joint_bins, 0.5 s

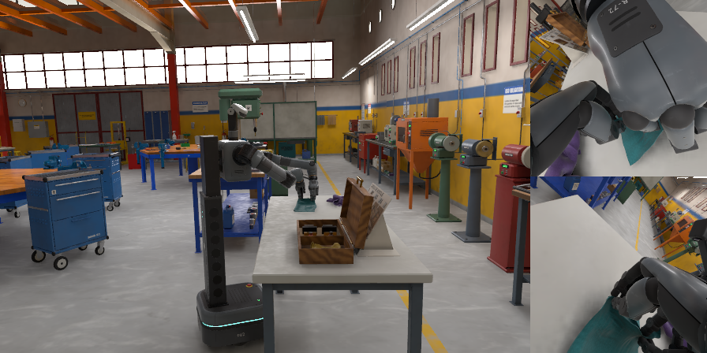R joints 53 13 -67 81 40 -52 12, 565 166 846, 11 -4 -99, 46 89 1, 0, tips 16 42 121, 24 57 125, 6 54 123, -14 43 56. L joints 65 33 -63 52 112 -74 -85, 635 109 844, 0 -1 -100, 26 97 -1, 0, tips 17 -42 121, 25 -59 124, 6 -56 123, -14 -43 56. Torso joints 672. Base. Camera -480 -2454 1429, 28 95 -15, 96 -29 -3

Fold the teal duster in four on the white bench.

126 121 125 114 125 138 126 0 128 128 128 128 128 128 128 128 128 128 128 128 126 121 129 117 126 129 122 0 128 128 128 128 128 128 128 128 128 128 128 128 128 128 128 128
